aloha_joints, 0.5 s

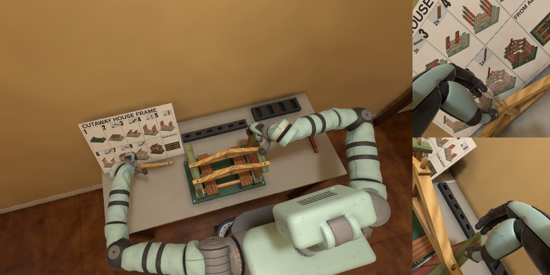R joints 90 46 -60 123 99 -107 108, 430 -21 306, -4 0 -100, 94 34 -4, 32, tips 12 17 105, 18 62 105, 4 62 106. L joints 25 78 -25 87 86 -53 27, 520 496 123, 0 0 -100, -100 0 0, 31, tips 13 -17 104, 18 -61 106, 3 -62 105. Torso joints 253. Base. Camera 88 247 1175, 41 -9 -91, -25 -97 -2
[0.434, 1.359, -0.440, 1.514, 1.493, -0.921, 0.470, 0.39, 0.013, -0.017, 0.104, 0.018, -0.061, 0.106, 0.003, -0.062, 0.105, 1.569, 0.811, -1.055, 2.141, 1.722, -1.871, 1.890, 0.40, 0.012, 0.017, 0.105, 0.018, 0.062, 0.105, 0.004, 0.062, 0.106, 0.253, 0.000, 0.000, 0.000]

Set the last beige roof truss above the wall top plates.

[0.435, 1.354, -0.442, 1.508, 1.491, -0.920, 0.465, 0.39, 0.012, -0.017, 0.105, 0.018, -0.061, 0.106, 0.003, -0.062, 0.105, 1.099, 1.091, -0.784, 2.141, 1.646, -1.479, 0.953, 0.40, 0.013, 0.017, 0.105, 0.018, 0.062, 0.105, 0.004, 0.062, 0.106, 0.254, 0.000, 0.000, 0.000]
